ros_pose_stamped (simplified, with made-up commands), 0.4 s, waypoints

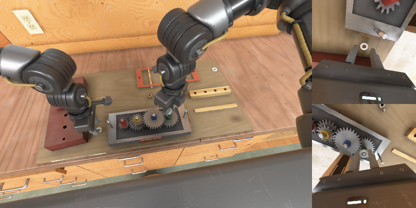R 378 -101 122, 0 0 -100, 61 -79 0, 25. L 384 186 54, 0 0 -100, -100 -1 0, 38. Base. Head -9 57. Camera 119 -11 568, 54 -9 -84, -16 -99 0
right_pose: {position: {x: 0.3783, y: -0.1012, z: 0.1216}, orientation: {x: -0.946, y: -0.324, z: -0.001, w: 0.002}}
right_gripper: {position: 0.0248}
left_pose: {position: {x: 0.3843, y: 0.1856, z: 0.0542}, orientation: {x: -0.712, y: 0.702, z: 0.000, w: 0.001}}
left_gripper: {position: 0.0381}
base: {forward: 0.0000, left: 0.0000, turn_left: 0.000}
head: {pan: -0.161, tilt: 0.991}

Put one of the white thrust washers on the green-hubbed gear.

right_pose: {position: {x: 0.3735, y: -0.1046, z: 0.1151}, orientation: {x: -0.946, y: -0.324, z: -0.001, w: 0.002}}
right_gripper: {position: 0.0001}
left_pose: {position: {x: 0.3844, y: 0.1855, z: 0.0542}, orientation: {x: -0.712, y: 0.702, z: 0.000, w: 0.002}}
